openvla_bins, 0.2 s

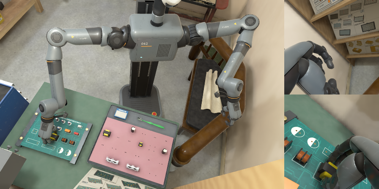R -513 244 1100, -8 47 88, -30 83 -47, 29, tips 18 22 124, 25 67 125, 6 67 125, -14 43 57. L 477 141 1096, -8 50 86, -36 -82 44, 11, tips 17 -28 107, 26 -65 109, 6 -44 75, -13 -40 66. Base. Camera 1164, 8 -49 -87

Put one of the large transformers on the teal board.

128 129 130 128 128 128 41 127 117 130 129 134 130 128 133 129 128 128 128 128 128 128 128 128 128 29 128 128 128 128 128 128 128 128 128 128 128 128 128 128 128
